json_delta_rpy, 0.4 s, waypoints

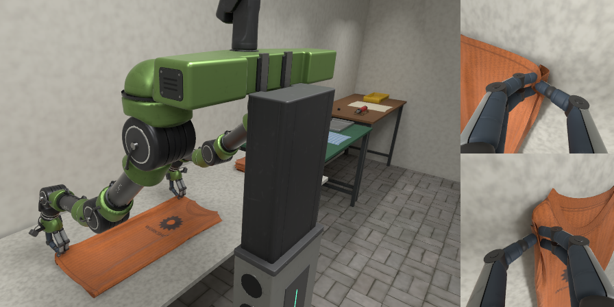R 685 -352 842, -30 -1 -95, -95 -3 30, 1, tips 0 -8 142, 12 9 145, -12 10 145. L 674 253 845, -28 -1 -96, 93 24 -28, 0, tips 0 5 141, 12 -8 144, -12 -7 144. Base. Camera -470 651 1670, 59 -72 -36, -76 -65 3

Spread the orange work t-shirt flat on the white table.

{"right": {"position": {"x": 1.1, "y": -0.1, "z": -0.6}, "grip": 0.00, "thumb": {"thumb_x": 0.0, "thumb_y": 24.5, "thumb_z": -14.8}, "index": {"index_x": 0.0, "index_y": -20.4, "index_z": -10.4}, "middle": {"middle_x": 0.0, "middle_y": -21.8, "middle_z": -11.0}}, "left": {"position": {"x": 1.4, "y": 0.2, "z": -1.0}, "thumb": {"thumb_x": 0.0, "thumb_y": -21.4, "thumb_z": -13.7}, "index": {"index_x": 0.0, "index_y": 19.3, "index_z": -10.2}, "middle": {"middle_x": 0.0, "middle_y": 18.6, "middle_z": -9.7}}, "base": {"forward": 22.0, "left": 0.0, "turn_left": 0.0}}
